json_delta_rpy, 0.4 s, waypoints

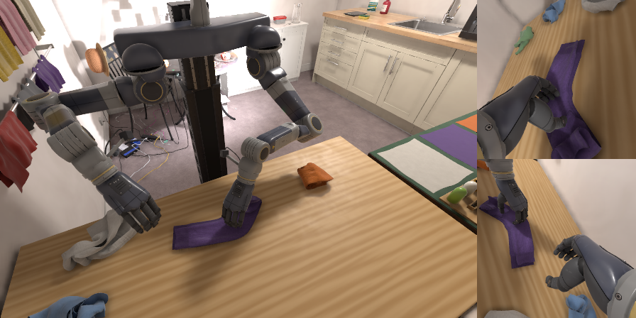R 428 -323 957, 0 0 -100, 81 58 0, 50, tips 15 14 124, 21 79 125, 4 80 125, -13 80 122, -28 82 109. L 431 -74 807, -2 5 -100, -54 84 5, 47, tips 15 -16 124, 21 -78 126, 4 -78 126, -13 -78 122, -28 -80 109. Base. Camera 840 -225 1449, -68 29 -67, 41 91 -3

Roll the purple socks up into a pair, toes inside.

{"right": {"position": {"x": 0.1, "y": 0.0, "z": 0.1}, "grip": 0.53, "thumb": {"thumb_x": 0.1, "thumb_y": -0.2, "thumb_z": 0.0}, "index": {"index_x": 0.0, "index_y": -0.5, "index_z": 0.0}, "middle": {"middle_x": 0.0, "middle_y": 0.2, "middle_z": 0.0}, "ring": {"ring_x": 0.0, "ring_y": 0.2, "ring_z": 0.0}, "little": {"little_x": 0.1, "little_y": 0.2, "little_z": 0.0}}, "left": {"position": {"x": 2.5, "y": -3.5, "z": 49.7}, "rotation": {"roll": -4.0, "pitch": -2.4, "yaw": 0.1}, "grip": 0.51, "thumb": {"thumb_x": 0.1, "thumb_y": 0.4, "thumb_z": 0.0}, "index": {"index_x": 0.0, "index_y": -1.2, "index_z": 0.0}, "middle": {"middle_x": 0.0, "middle_y": -0.2, "middle_z": 0.0}, "ring": {"ring_x": 0.0, "ring_y": -1.2, "ring_z": 0.0}, "little": {"little_x": 0.0, "little_y": -1.5, "little_z": 0.0}}, "base": {"forward": 0.0, "left": 0.1, "turn_left": 0.0}}
